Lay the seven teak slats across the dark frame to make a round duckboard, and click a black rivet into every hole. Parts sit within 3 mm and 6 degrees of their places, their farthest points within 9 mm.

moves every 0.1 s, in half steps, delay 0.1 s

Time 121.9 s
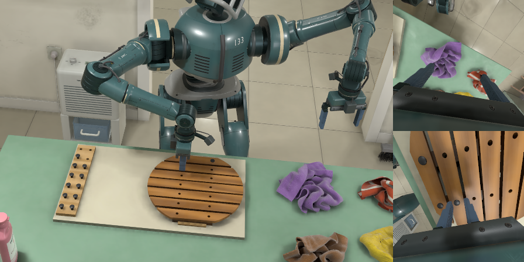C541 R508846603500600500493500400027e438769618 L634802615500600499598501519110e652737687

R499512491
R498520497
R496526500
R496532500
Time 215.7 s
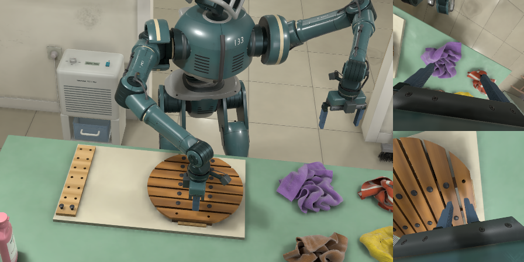C541 R513843558501600500492500400027e458773609 L634802615500600499598501519110e652737687

R392500498
R392502498
R392502498
R392502498e441496530
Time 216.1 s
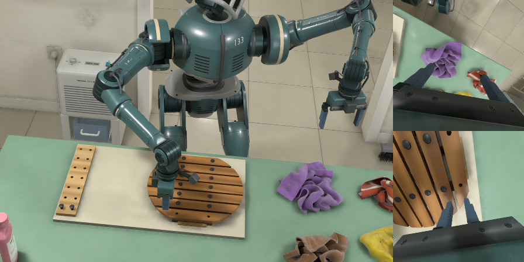C541 R490843557501600500493500400027e442773616 L634802615500600499598501519110e652737687

R392502498
R392502498
R391500496
R391500496
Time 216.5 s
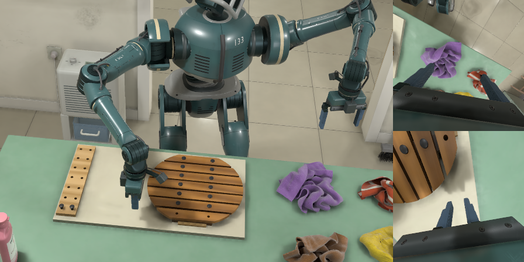C541 R466843557501600500493500400027e430773623 L634802615500600499598501519110e652737687

R392502498
R392502498
R392502498
R395502499
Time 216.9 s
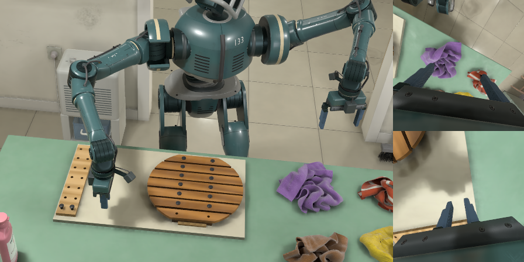C541 R443843557501600500493500400027e423775629 L634802615500600499598501519110e652737687

R402502499
R425500498
R452500498
R478502499
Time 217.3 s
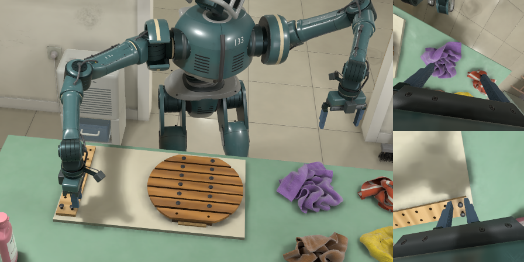C541 R424844557501600500493500400027e421777631 L634802615500600499598501519110e652737687

R493502500
R500500500
hold
hold
hold
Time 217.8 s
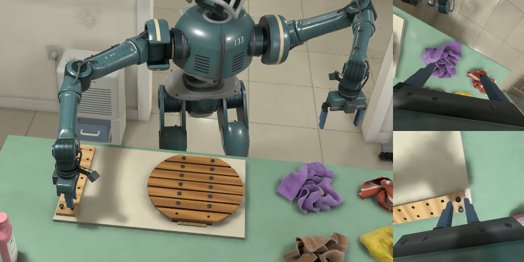C541 R422844557501600500493500400027e421777631 L634802615500600499598501519110e652737687

hold
R500512500e503494498
R501522502e503500494
R501524502
R500522500
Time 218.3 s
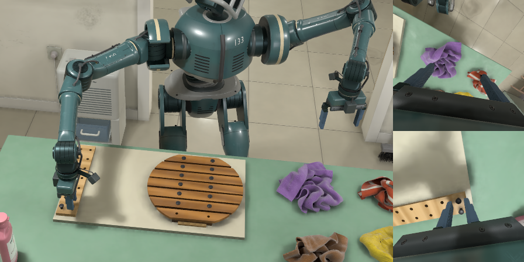C541 R422847557500600500493500400027e422777630 L634802615500600499598501519110e652737687

R498516501501500502500
R500508500
hold
hold
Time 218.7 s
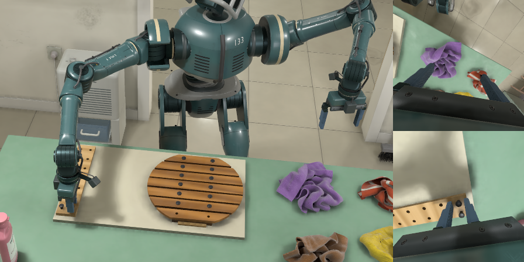C541 R422849557500600500493500400027e422778630 L634802615500600499598501519110e652737687

R500500500500500500480
hold
hold
hold
hold
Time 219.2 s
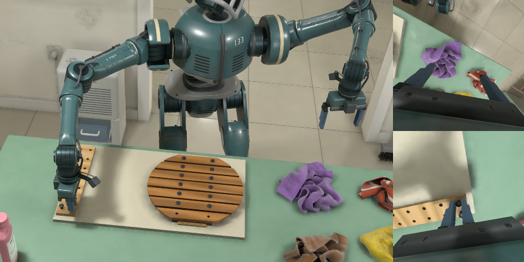C541 R422849557500600500493500400014e422778630 L634802615500600499598501519110e652737687

hold
R500484500
R503464501
R521444500
R543438498
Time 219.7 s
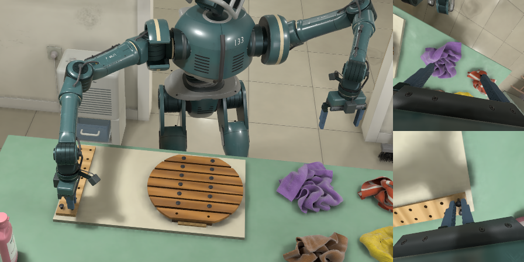C541 R423844557500600500492500400014e421775631 L634802615500600499598501519110e652737687

R574458496
R599488495
R609502496
R610504498
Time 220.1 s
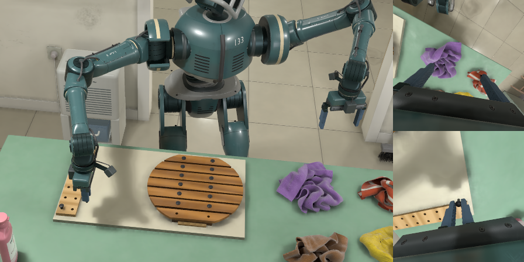C541 R440837556499600500493500400014e425773627 L634802615500600499598500519110e652737687

R612504497
R611504495e544488468
R611504495
R609502496
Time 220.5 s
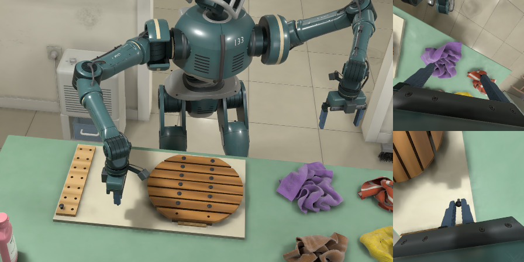C541 R464838555499600500493500400014e434771620 L634802615500600499598500519110e652737687

R610502498
R609502496
R609504496
R602504496
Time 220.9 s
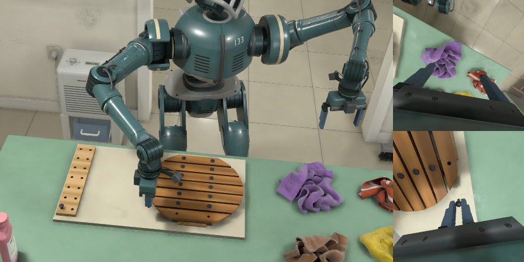C541 R488839554499600500493500400014e448771613 L634802615500600499598500519110e652737687

R577502497499500498500
R547500498
R522500499
hold
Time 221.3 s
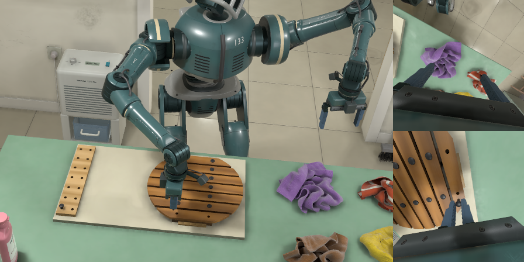C541 R503839554500600500493500400014e456772610 L634802615500600499598500519110e652737687

hold
hold
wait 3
R503506501
R504514500
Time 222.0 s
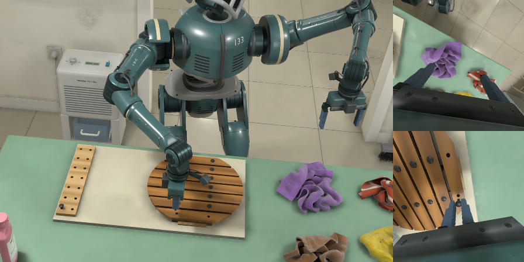C541 R503839554500600500493500400014e456772610 L634802615500600499598501519110e652737687

R504518500
R504516500
R503514501
R500516500
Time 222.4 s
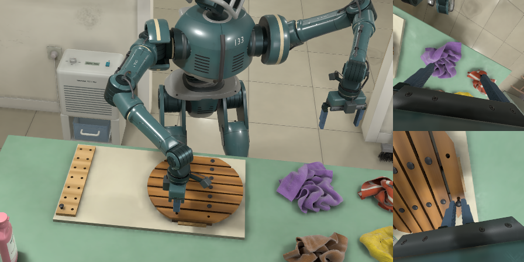C541 R504843554500600500493500400014e457774610 L634802615500600499598501519110e652737687

R500520500
R500522500
R500518500
R500514500
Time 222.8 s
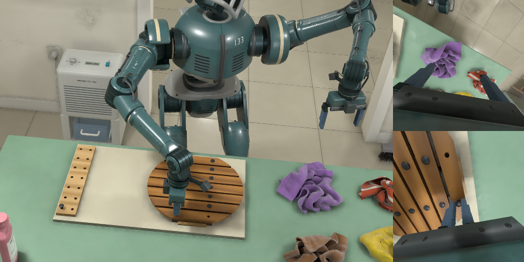C541 R504847554500600500493500400014e457776610 L634802615500600499598501519110e652737687

hold
hold
hold
R500500500500500500513
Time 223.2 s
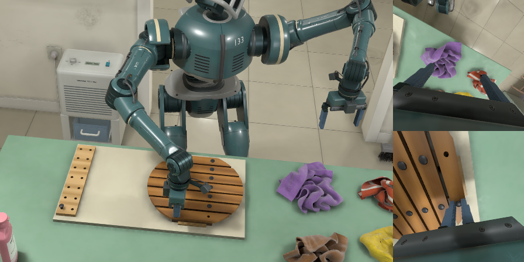C541 R504848554500600500493500400014e457776609 L634802615500600499598501519110e652737687

hold
hold
hold
R499496498
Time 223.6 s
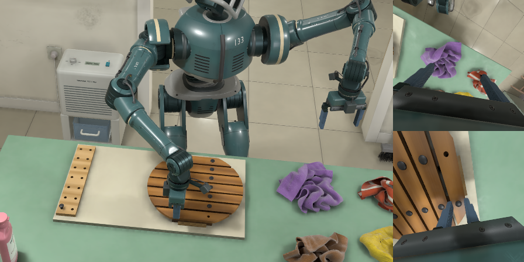C541 R504848554500600500493500400027e457776609 L634802615500600499598501519110e652737687

R500490496
R500488488
R500492479
R499500478
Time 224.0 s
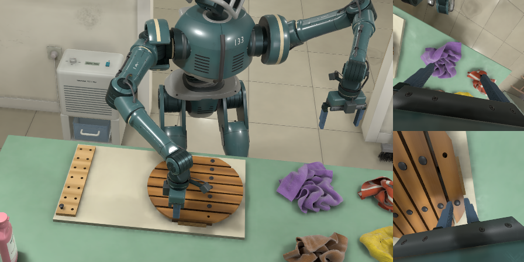C541 R504846552500600500493500400027e459776609 L634802615500600499598501519110e652737687

R499508487
R500518496
R497530499
R496540500
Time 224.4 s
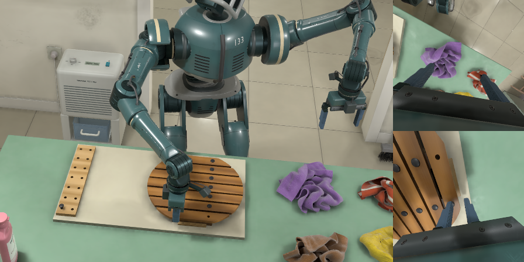C541 R504847549500600500493500400028e461778609 L634802615500600499598501519110e652737687

R494552501
R495556503
hold
hold
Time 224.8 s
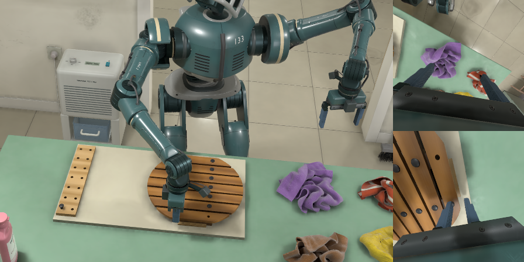C541 R504847549501600500493500400027e461778609 L634802616500600499598501519110e652737687

R494526501e496500500 Le500502500
R489498502e489486502
R463480503e464478510
R431468505
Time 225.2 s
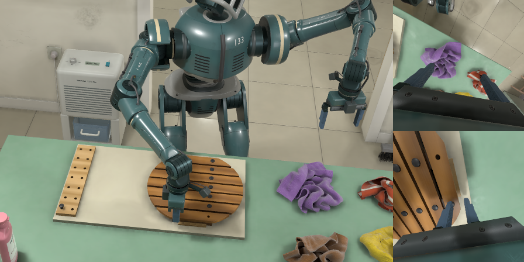C541 R503847550500600501493501400027e458776609 L634802614500600499598501519110e653737687

R412476508
R402492506
R398502509
R398502509
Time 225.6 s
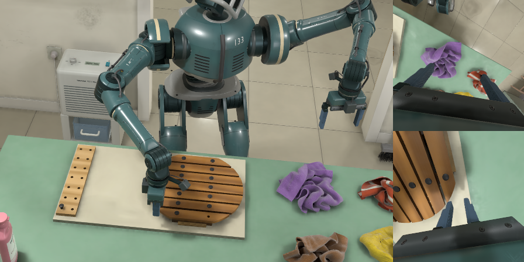C541 R483843551500600500493500400027e443774615 L634802615500600499598501519110e652737687

R397500510
R396500508
R397502507
R397502507
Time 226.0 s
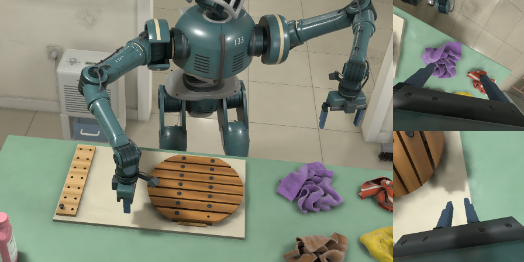C541 R461843553501600500493500400027e431774622 L634802615500600499598501519110e652737687

R397502510
R397502510
R398502509e474502522
R398502509e480500517
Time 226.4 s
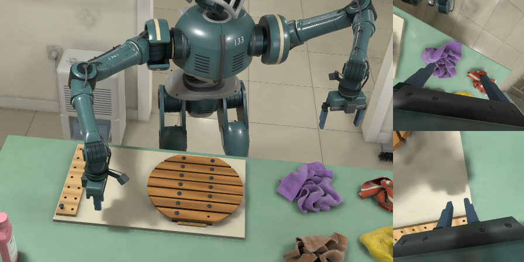C541 R438843555500600500493500400027e424776628 L634802615500600499598501519110e652737687

R400502507
R407502508
R431502505
R455500503
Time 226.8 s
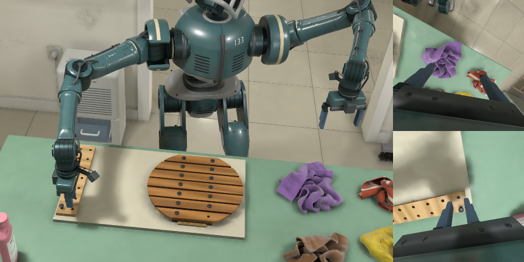C541 R418844557501600500493500400027e421777631 L634802615500600499598501519110e652737687

R479500500
hold
hold
hold
R500500500
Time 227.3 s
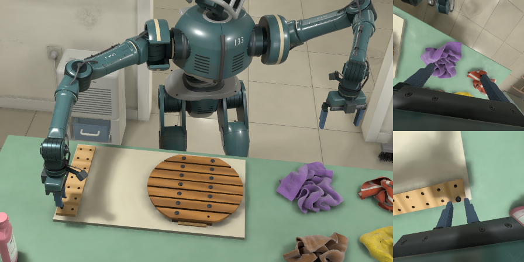C541 R414844557500600500493500400027e421777631 L634802615500600499598501519110e652737687

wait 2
R500512500
R500522500
R500526500
R501522502
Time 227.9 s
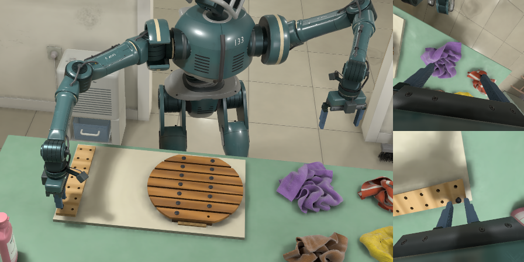C541 R414847557500600500493500400027e421778630 L634802615500600499598500519110e652737687

R501516502
R500508500
hold
hold
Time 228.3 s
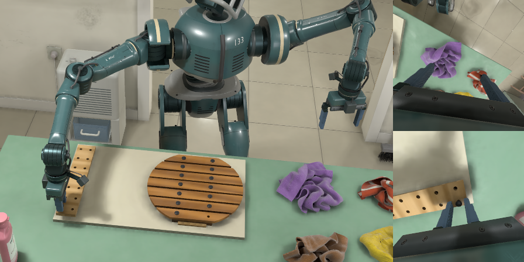C541 R414850558500600500493500400027e421779630 L634802615500600499598501519110e652737687

R502500499500500500480
hold
R500500500
hold
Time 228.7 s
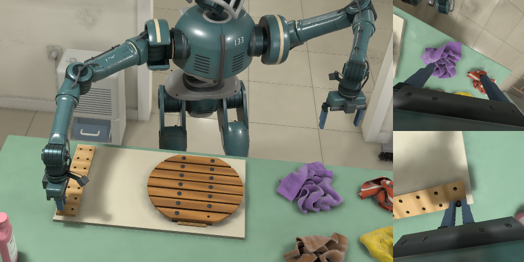C541 R414850557500600500493500400014e421779630 L634802615500600499598501519110e652737687

hold
hold
R500484500
R503466501
R518444499
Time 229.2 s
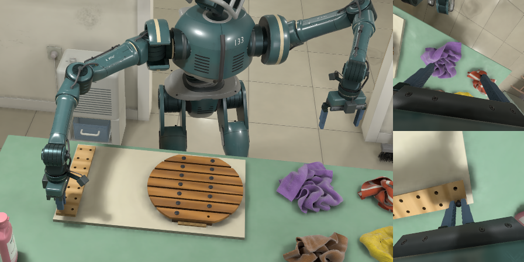C541 R414847557500600500493500400014e421778631 L634802615500600499598500519110e652737687

R540436497
R571456495
R596486497
R606502496e518488483
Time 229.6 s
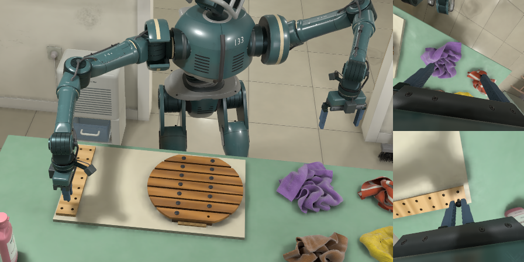C541 R425837557500600500493500400014e421774631 L634802615500600499598501519110e652737687

R608504495e526488473
R608502495
R608502495
R608502495
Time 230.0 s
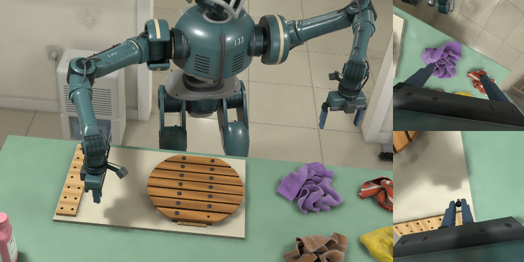C541 R449838556500600500493500400014e427772625 L634802615500600499598500519110e652737687

R609502496
R609502496
R608502495
R608502495e564494463
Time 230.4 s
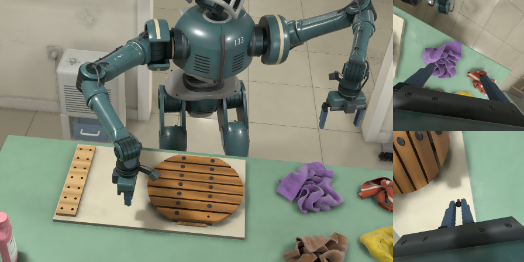C541 R472838555500600500493500400014e438772618 L634802615500600499598500519110e652737687

R606504496
R606502496
R608502495
R608500495
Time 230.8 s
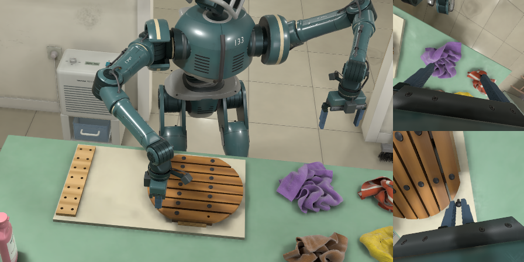C541 R496839553500600500493500400014e453772611 L634802615500600499598500519110e652737687

R606502496
R606502496
R599502495
R575502498
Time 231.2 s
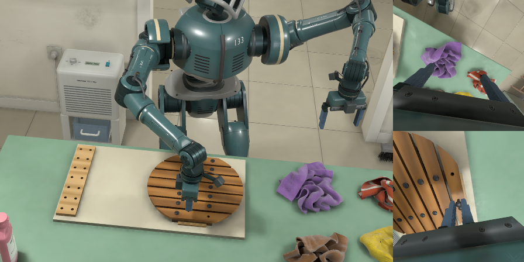C541 R519839552500600500493500400014e472774607 L634802615500600499598500519110e652737687

R547502498
R522500499
hold
hold
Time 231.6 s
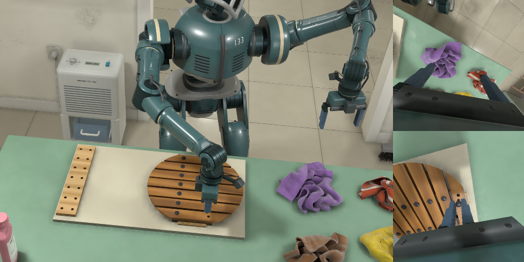C541 R528839552500600500493500400014e478775607 L634802615500600499598500519110e652737687

hold
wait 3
R503506498
R505512497
R506516499
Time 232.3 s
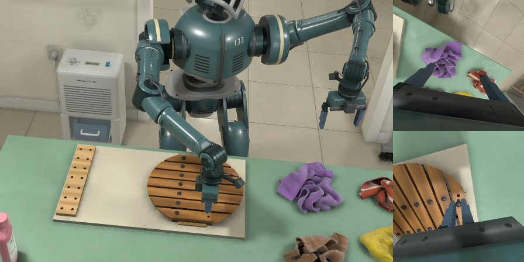C541 R528840552500600500493500400014e479775607 L634802615500600499598501519110e652737687

R504516500
R503516501
R502516499
R500518500
